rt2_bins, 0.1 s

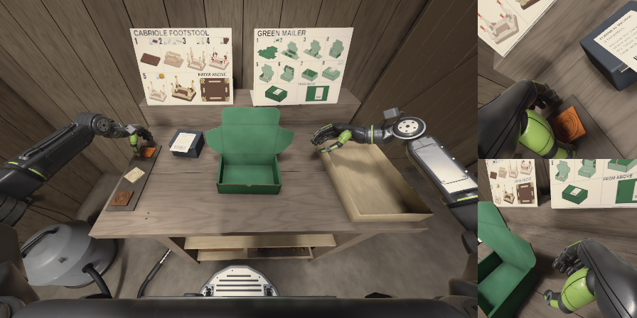R 514 -286 1014, -17 75 -64, 97 23 1, 37, tips 15 21 124, 21 73 125, 4 73 125, -12 73 122, -27 76 109. L 607 415 919, 1 0 -100, -99 15 -1, 78, tips 15 -1 125, 21 -93 125, 4 -93 125, -13 -94 121, -28 -95 107. Base. Head 0 49. Camera 102 0 1410, 66 0 -75, 0 -100 0

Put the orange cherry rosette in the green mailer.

0 128 128 128 128 128 128 156 128 128 128 128 128 128 128 128 128 128 128 128 128 128 128 127 128 119 128 128 129 46 128 128 128 128 128 128 128 128 128 128 128 128 128 128 128 128 128 128 128 128
